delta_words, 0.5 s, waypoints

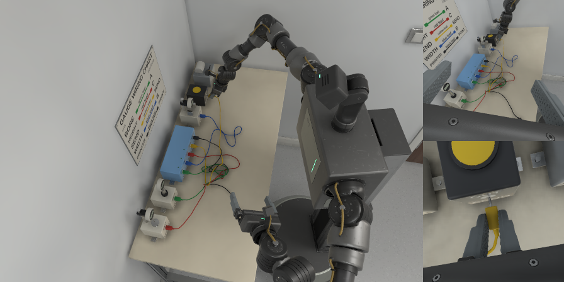R -117 1465 1217, -42 90 10, 22 0 98, 15. L 39 1015 416, -21 36 91, 90 43 4, 110. Base. Camera 2345, -7 85 53, 100 8 0

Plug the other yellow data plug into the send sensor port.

R left 16 away 4 tipaway 0 close 15 L left 1 away 1 B500500500
